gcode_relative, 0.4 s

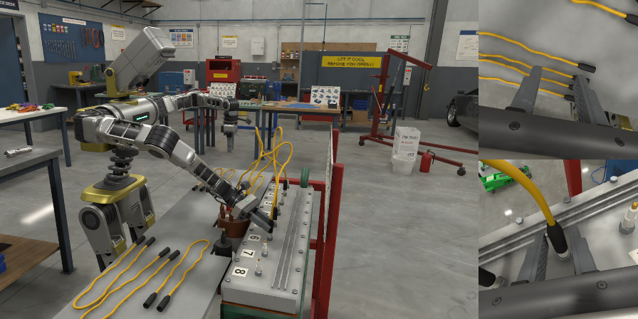R 653 -143 79, 87 -21 -45, -23 -97 -1, 27. L 363 360 194, 0 -1 -100, 11 -99 1, 40. Base. Camera 830 -1159 610, -26 92 -28, 96 27 2

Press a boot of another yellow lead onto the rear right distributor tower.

T1 G91 G1 X-36.9 Y9.6 Z40.6 A0.8 B4.3 C0.1 S26.8
